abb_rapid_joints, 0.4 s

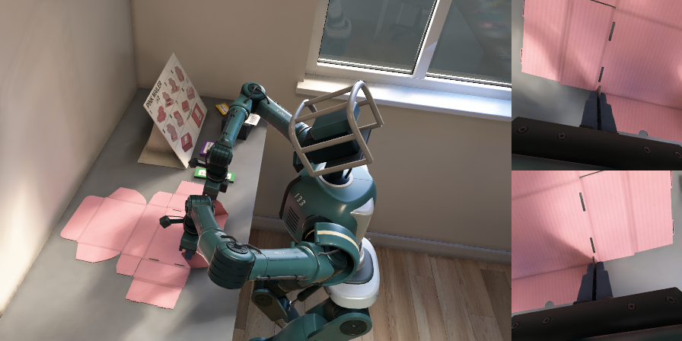R joints 109 36 -104 119 94 -80 88, 396 -107 916, 14 -1 -99, -10 -99 -1, 2. L joints 122 34 -121 115 -77 67 -113, 421 123 918, 13 -2 -99, -10 -99 0, 2. Torso joints 311. Base. Camera 245 1042 2031, 1 -77 -64, -99 -8 9
T_ROB_R: MoveAbsJ [108.8,35.8,-103.6,119.4,94.1,-79.9,88.2], vmax, fine, tool0;
T_ROB_R: g_MoveTo 2.2;
T_ROB_L: MoveAbsJ [122.4,34.1,-120.5,115.2,-76.8,66.6,-112.8], vmax, fine, tool0;
T_ROB_L: g_MoveTo 2.2;
Set_torso [311.0];
Set_base [0.0,0.0,0.0];

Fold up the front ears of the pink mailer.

T_ROB_R: MoveAbsJ [103.7,32.6,-102.6,101.2,109.9,-85.4,71.8], vmax, fine, tool0;
T_ROB_R: g_MoveTo 0.1;
T_ROB_L: MoveAbsJ [114.3,27.6,-118.2,95.3,-61.4,78.7,-128.3], vmax, fine, tool0;
T_ROB_L: g_MoveTo 0.1;
Set_base [-0.1,0.0,0.0];
